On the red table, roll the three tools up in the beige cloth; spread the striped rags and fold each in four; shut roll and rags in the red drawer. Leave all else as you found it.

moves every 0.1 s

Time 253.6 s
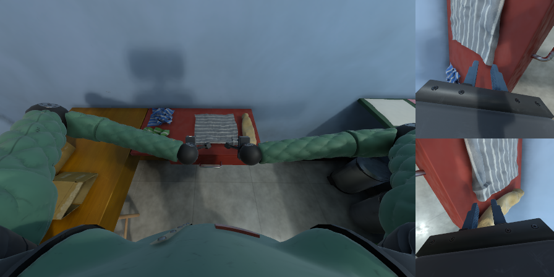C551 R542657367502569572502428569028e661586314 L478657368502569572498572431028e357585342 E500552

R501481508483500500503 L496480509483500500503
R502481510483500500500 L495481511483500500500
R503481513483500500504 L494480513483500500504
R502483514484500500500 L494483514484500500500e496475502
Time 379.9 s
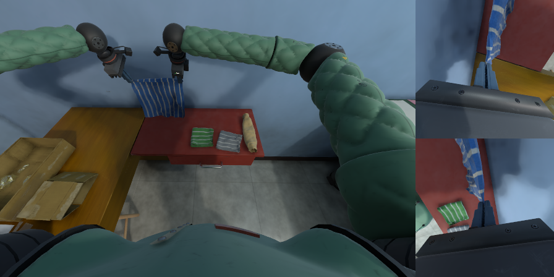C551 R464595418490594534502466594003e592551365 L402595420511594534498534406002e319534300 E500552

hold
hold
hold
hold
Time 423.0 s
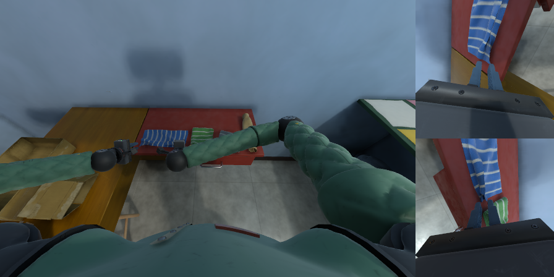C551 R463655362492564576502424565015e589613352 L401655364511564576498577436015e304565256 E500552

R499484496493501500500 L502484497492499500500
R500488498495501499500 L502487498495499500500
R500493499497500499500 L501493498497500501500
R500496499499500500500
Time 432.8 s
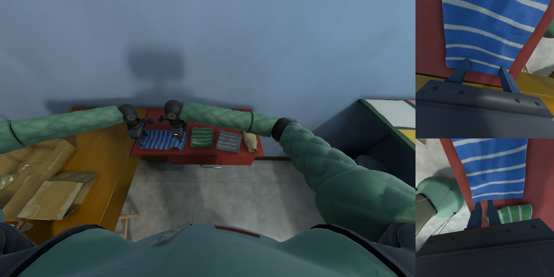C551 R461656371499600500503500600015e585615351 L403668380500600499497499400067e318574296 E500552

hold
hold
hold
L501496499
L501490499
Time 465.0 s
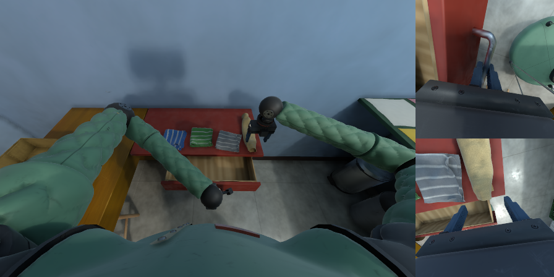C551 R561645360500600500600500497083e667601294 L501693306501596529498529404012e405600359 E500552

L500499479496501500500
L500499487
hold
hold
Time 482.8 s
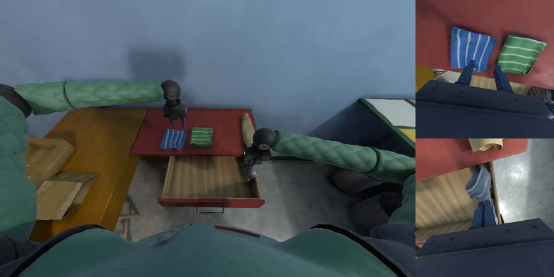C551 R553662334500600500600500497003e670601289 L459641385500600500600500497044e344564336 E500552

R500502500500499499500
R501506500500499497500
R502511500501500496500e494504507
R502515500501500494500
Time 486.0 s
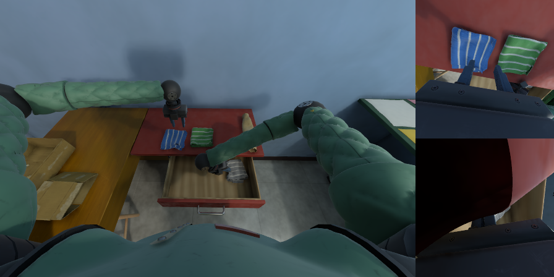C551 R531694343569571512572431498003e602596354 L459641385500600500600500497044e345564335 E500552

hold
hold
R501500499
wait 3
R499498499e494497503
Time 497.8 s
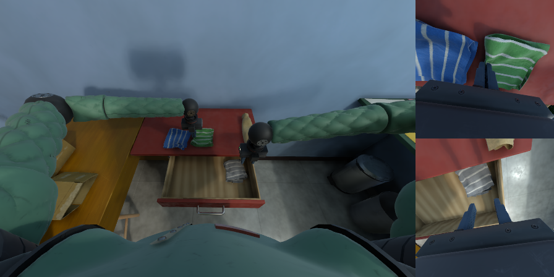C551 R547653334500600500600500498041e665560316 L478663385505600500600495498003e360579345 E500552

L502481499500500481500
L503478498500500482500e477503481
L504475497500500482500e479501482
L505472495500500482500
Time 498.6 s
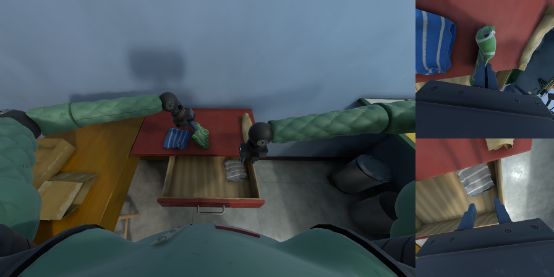C551 R547653334500600501600500498041e665560316 L483644380553585499585447498003e341582328 E500552

L512484475500500483500
L512489472500500485500e489510483
L513494470499500488500
L513497470499500491500
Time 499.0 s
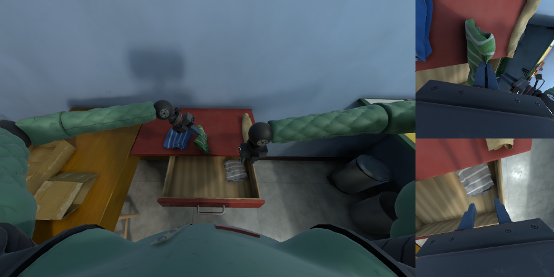C551 R547654334500600501600500498041e665560316 L488640368568573499573432499003e335585320 E500552

L514500470500500493500
L513500472500500495500
L513500471500500495500
L514500471500501495500
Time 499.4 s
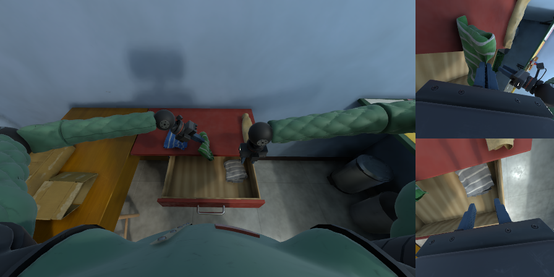C551 R547654334500600500600500498041e665560316 L493641356574568499568426499003e334590317 E500552

L514501472500500495500
L515503473500500496500
L515505473500500496500e505512500
L515508473
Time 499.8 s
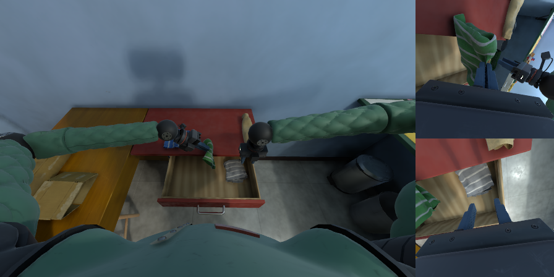C551 R547654335500600501600500498041e665560316 L499643346578563499563422498003e335595316 E500552

L514511475500500498500
L514515477500500498500
L513518481500500498500
L512522487500500498500
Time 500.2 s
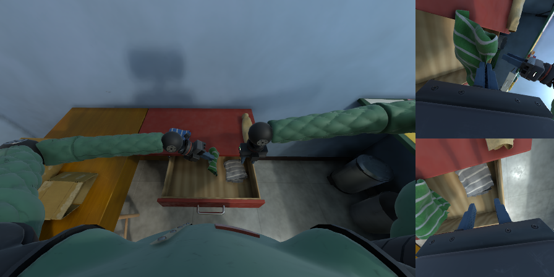C551 R547654335500600501600500498041e665560316 L505650337579561499561421499003e338603315 E500552

L511525493500500498500
L509528496500500498500
L507527497500500498500e508513500
L504522498500500498500e506508501
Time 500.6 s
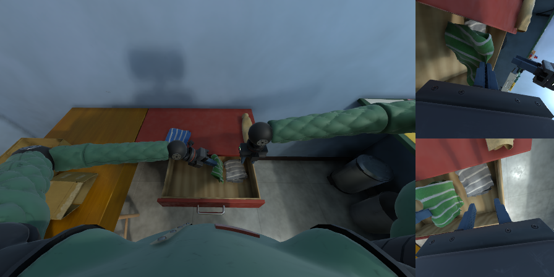C551 R547654335500600500600500498041e665561316 L508662336581559498559419499003e342611313 E500552

L503516499
L501508499
hold
hold
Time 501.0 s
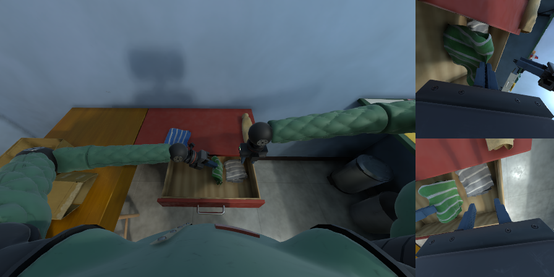C551 R547654335500600501600500498041e665560316 L509665336581559498559419499003e343613313 E500552

L499499499
hold
hold
hold
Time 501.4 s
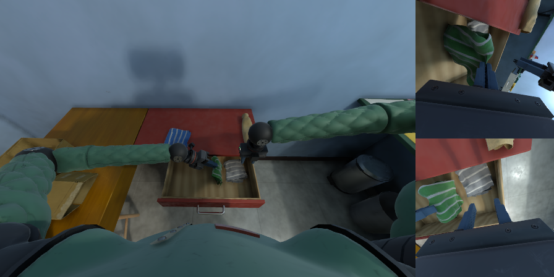C551 R547654335500600501600500498041e665560316 L509665336581559498559419499003e343612313 E500552

hold
hold
hold
hold
hold
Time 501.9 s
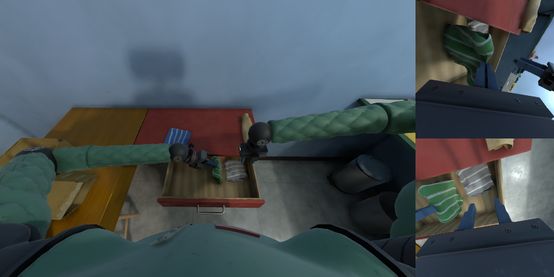C551 R547654335500600501600500498041e665560316 L509665336581559498559419499003e343612313 E500552

L503499499500500503500
L505500499500500507500
L507501498501500512500
L507502498501500516500
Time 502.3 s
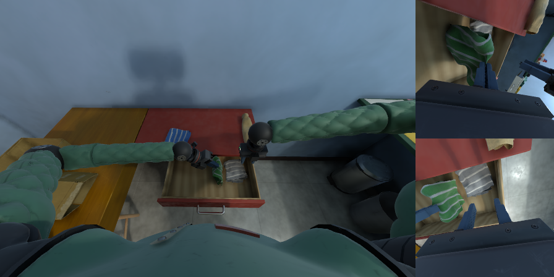C551 R547654335500600500600500498041e665560316 L511666336573568499568427498003e346614316 E500552

L505502499500500517500
L503503500500500517500
L499506500500500514500
L496510499500500510500e512497514
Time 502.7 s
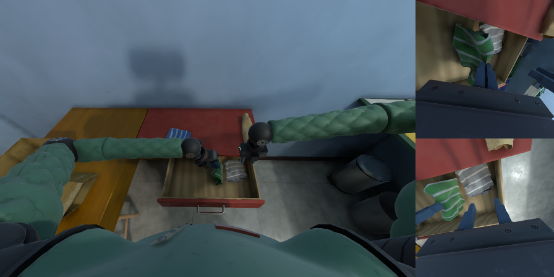C551 R547654334500600500600500498041e665560316 L512668336557582499582443498003e355614325 E500552

L494513499500500505500e505498506
L493514499501500502500
L492512499501500499500
L490511499501499497500
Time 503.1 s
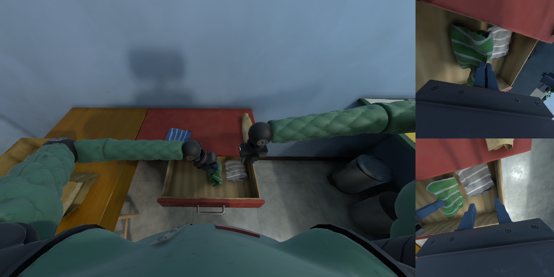C551 R547653334500600501600500498041e665560316 L509674336555583500583445498003e355614325 E500552

L489510500501499496500
L489509501501499495500
L488509502501499495500
L488509502501499494500
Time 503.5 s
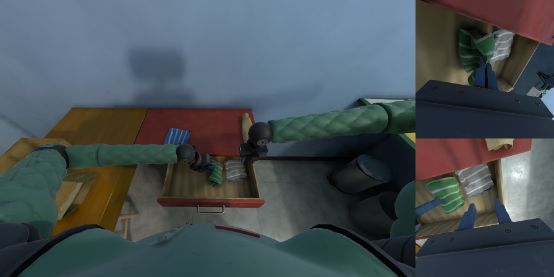C551 R547653335500600501600500498041e665560316 L505678337561579501579439498003e349615319 E500552

L488509502502499494500
L489508501502499495500
L491506501501499496500
L493503501501499497500
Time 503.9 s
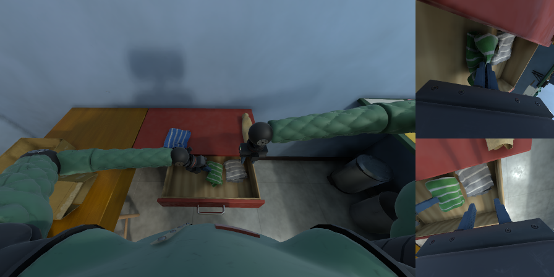C551 R547653335500600501600500498041e665560316 L501682338566575504575434498003e344615312 E500552

L496501500
L499500500500500499500
hold
hold
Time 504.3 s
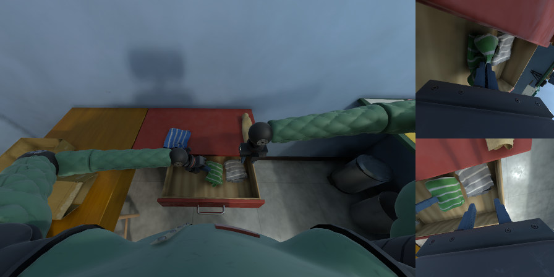C551 R547653335500600500600500498041e665560316 L500682338567574504574433498003e343615311 E500552

L501494498500500501500
L503489497499501502500
L506482496499501503500
L510478496498502503500e510491519
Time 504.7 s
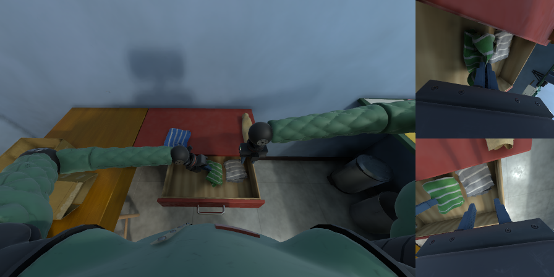C551 R547653335500600501600500498041e665560316 L502677337565576502576435499003e344614313 E500552

L512477496498502503500
L514478497498502504500
L515479497
L517479497
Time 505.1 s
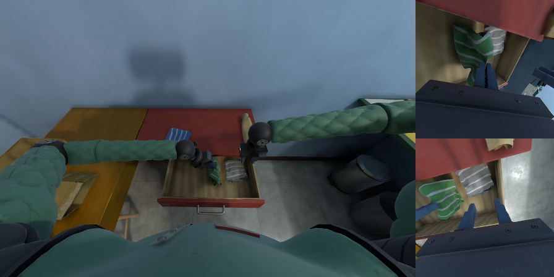C551 R547654334500600500600500498041e665560316 L508669336562579499579438498003e349612321 E500552

L517481498
L519482498
L521486498e519502517
L524488498500500499500e521503517
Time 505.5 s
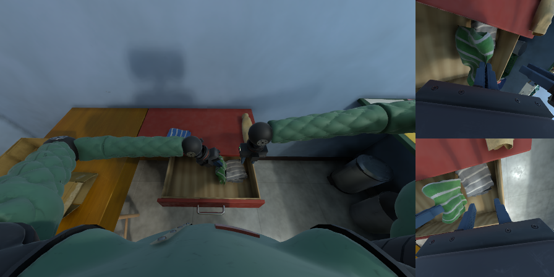C551 R547654335500600501600500498041e665560316 L516662336562579499579438498003e356613327 E500552

L525492499500500498500e522506515
L524493499500500497500
L519496499
L514497499500500498500
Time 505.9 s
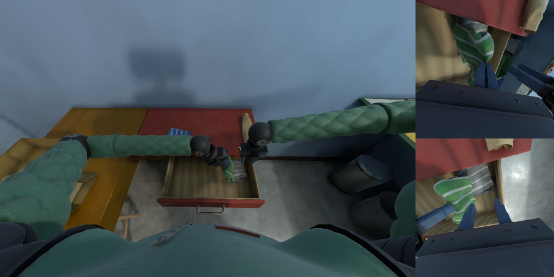C551 R547654334500600501600500498041e665560316 L525661335564577499577436498003e364616331 E500552

L507498499
hold
hold
hold
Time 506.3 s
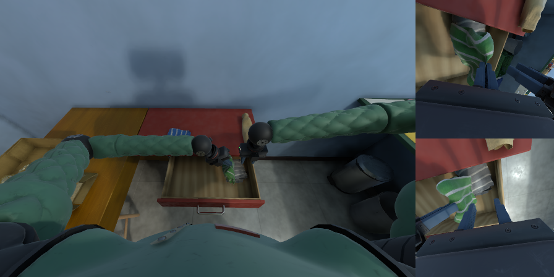C551 R547654334500600501600500498041e665560316 L527660335565576499576435498003e366617332 E500552

hold
hold
hold
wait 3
L496501499
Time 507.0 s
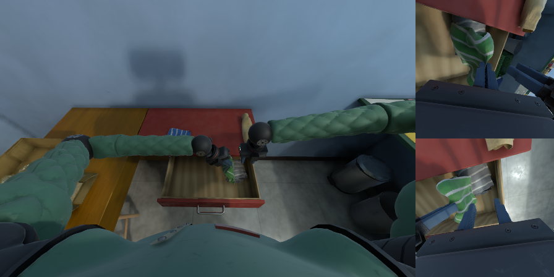C551 R547654334500600501600500498041e665560316 L527660335565576499576435498003e366617332 E500552

L491504499500500499500
L484507499500500497500
L480509499500500496500
L478510499500500497500
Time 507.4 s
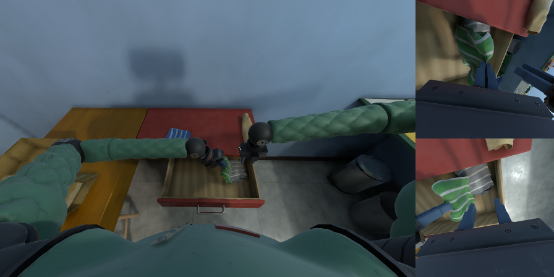C551 R547653334500600501600500498041e665560316 L520664335568574499574432499003e359617326 E500552

L479510499500500497500
L479510499500500497500e480492487
L478511500
L479511500500500498500
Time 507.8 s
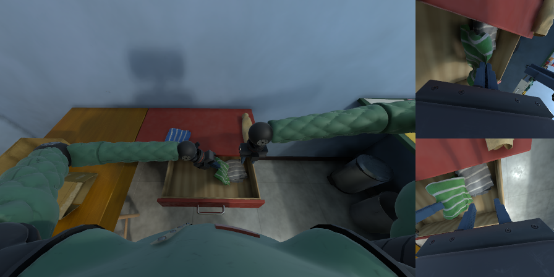C551 R547653335500600501600500498041e665560316 L512669336570572499572430499003e350615320 E500552

L479513499500500498500
L480514500501500498500
L481514501502499498500
L482515502502498499500
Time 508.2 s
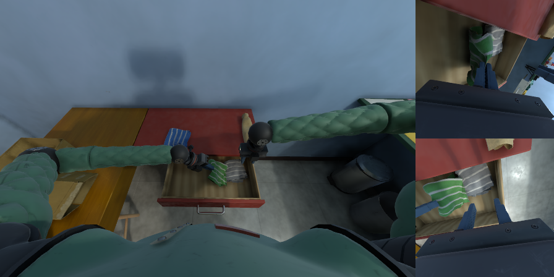C551 R547653335500600501600500498041e665560316 L504675336572570500570428498003e344613314 E500552

L482515503502498498500
L484515505502498498500
L485516505502498497500
L488514504502498498500e494498494
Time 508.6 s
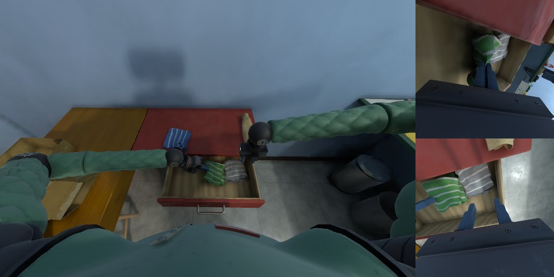C551 R547653335500600501600500498041e665560316 L497682339574567504567426498003e339613308 E500552

L491509503502498498500
L496504501
hold
hold
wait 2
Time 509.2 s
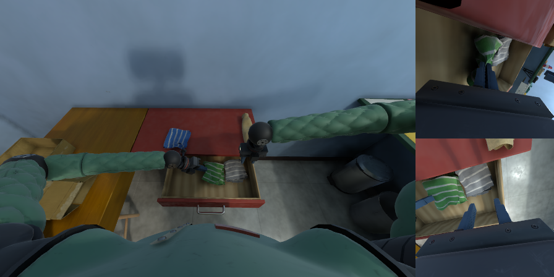C551 R547653335500600501600500498041e665560316 L495684340575566506567425498003e337613306 E500552

hold
L501498499
hold
L501499499
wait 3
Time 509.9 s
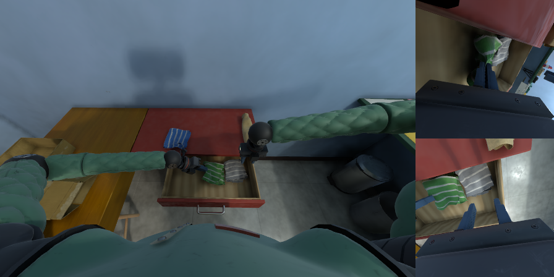C551 R547653335500600501600500498041e665560316 L496684340575566506567425498003e338613306 E500552

L498500501
L496501502500499499500
L494503504501499498500
L492505505502498498500
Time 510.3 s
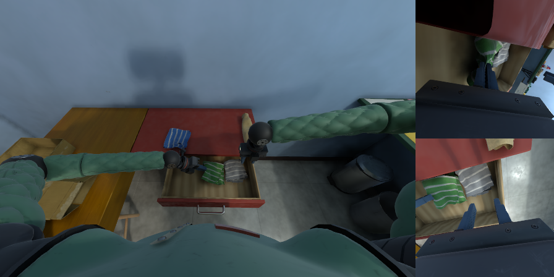C551 R547653335500600501600500498041e665560316 L494685341576565507565424498003e337613305 E500552

L492506506502498498500
L494507505502498498500
L496509504502498499500
L497510504
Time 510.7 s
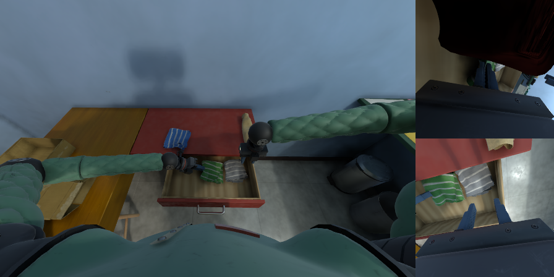C551 R547653335500600501600500498041e665560316 L492689344576564511564423498003e336614303 E500552

L497511503501499500500
L498511502501499500500
L499509500
L500505500
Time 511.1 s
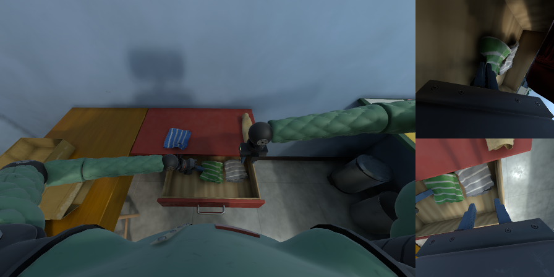C551 R547653335500600501600500498041e665560316 L491693345576563512564423498003e336616302 E500552

L500502500
hold
L500499499
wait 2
L500498499500500500517
L499497499
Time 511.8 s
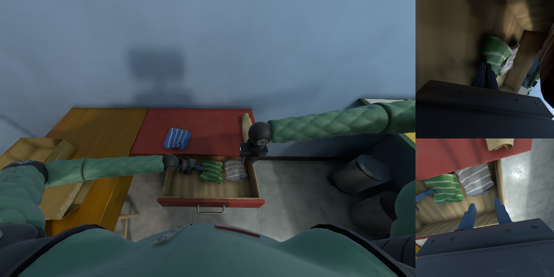C551 R547653335500600501600500498041e665560316 L491694345576564512564423498003e337616302 E500552

hold
hold
hold
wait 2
L497497499
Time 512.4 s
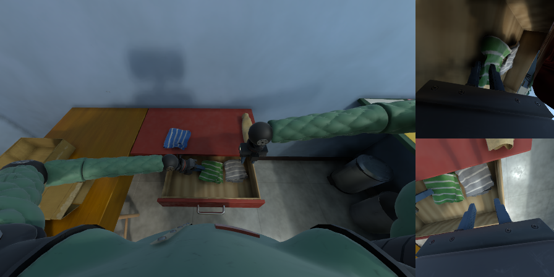C551 R547653335500600501600500498041e665560316 L491694345576564512564423499020e336616302 E500552

L492495499
L487492499
L484491499e490482501
L483490498e489480500
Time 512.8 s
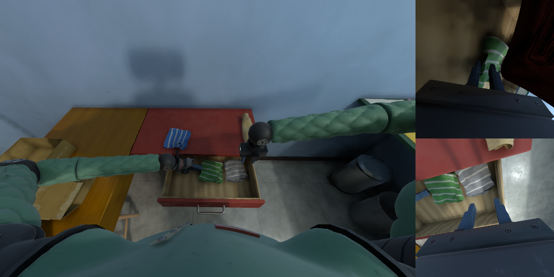C551 R547653335500600501600500498041e665560316 L486691345576564512564423498020e333611300 E500552

L484489497e490482499
L487487496500500503500e490487497
L490486494500500506503e494492498
L495485493500500511500e499496502
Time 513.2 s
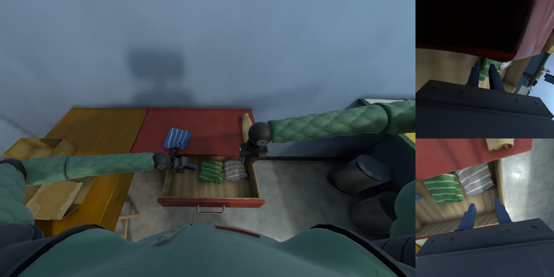C551 R547654335500600500600500498041e665560316 L480687344574566512567426498020e329606298 E500552

L498483492500500514504
L500483492500500515500
L500484492500500514500
L501486494501500511500
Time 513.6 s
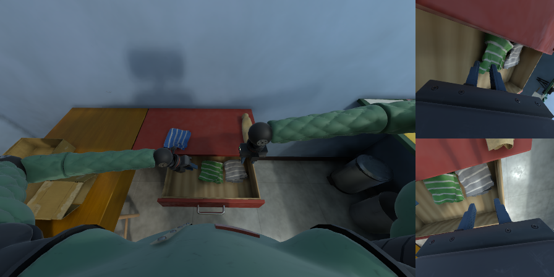C551 R547654335500600500600500498041e665561316 L479681341559580513581441498024e330605301 E500552

L501489495501500507500
L501494496500500504500
hold
hold
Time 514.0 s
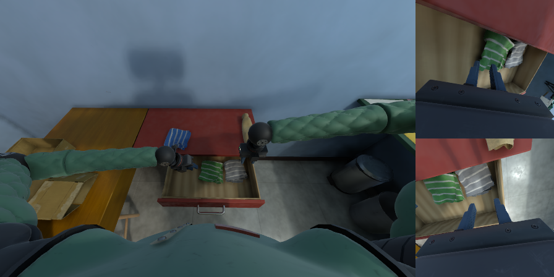C551 R547654335500600501600500498041e665561316 L480678340553584513585447498024e331606303 E500552

hold
hold
R497498501500496500500 L498497498
R493497502500492500500 L496495498
R489495504500488500500 L494491497501500501500
